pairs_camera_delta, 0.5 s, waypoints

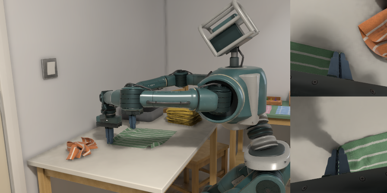R -67 164 1537, 3 98 19, 92 5 -40, 4. L -164 208 1318, 3 98 17, -92 -4 39, 2. Base. Camera 1237, -4 -98 -19

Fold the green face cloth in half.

R: position x=+11 y=-22 z=-9 rotation rx=-0.3 ry=+0.2 rz=+0.0 grip=-4 | L: position x=+10 y=-20 z=-8 rotation rx=+0.4 ry=+0.6 rz=+0.1 grip=-2 | base forward=+0 left=+0 turn_left=+0.0
